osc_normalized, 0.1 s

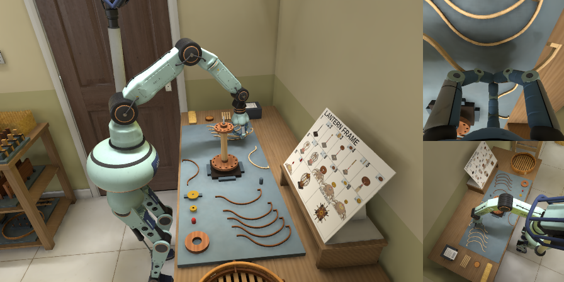R 536 165 69, 3 1 -100, 93 -37 2, 3, tips 0 -8 132, 7 4 132, -11 6 132. Base. Camera 318 -1151 851, 4 85 -52, 100 -7 -5

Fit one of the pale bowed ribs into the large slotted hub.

[0.042, -0.088, 0.108, 0.027, -0.036, -0.084, 1.00, 0.000, 0.000, 0.000, 0.000, 0.000, 0.000, 0.000, 0.000, 0.000, 0.000, 0.000, 0.000]
